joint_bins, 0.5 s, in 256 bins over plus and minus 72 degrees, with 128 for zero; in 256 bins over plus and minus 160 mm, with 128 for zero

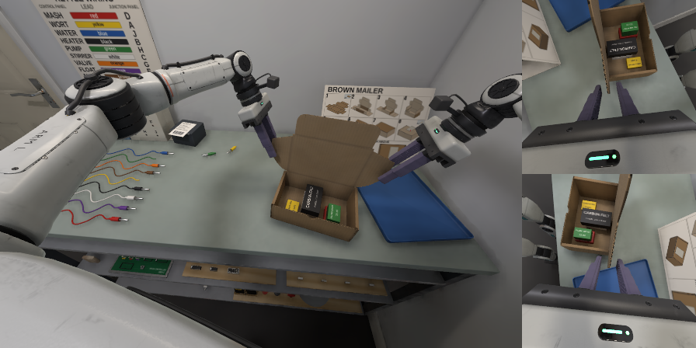R joints 95 29 -99 50 123 -81 -73, 613 -181 155, -2 44 -90, 100 0 -2, 36. L joints 92 27 -92 51 117 -81 -68, 612 150 156, -2 -44 -90, -100 0 2, 36. Torso joints 398. Base. Head 20 45. Camera 146 28 520, 67 24 -71, 34 -94 0

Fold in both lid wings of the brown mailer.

128 128 128 128 128 128 128 0 128 128 128 128 128 128 128 0 128 128 128 128 128 128
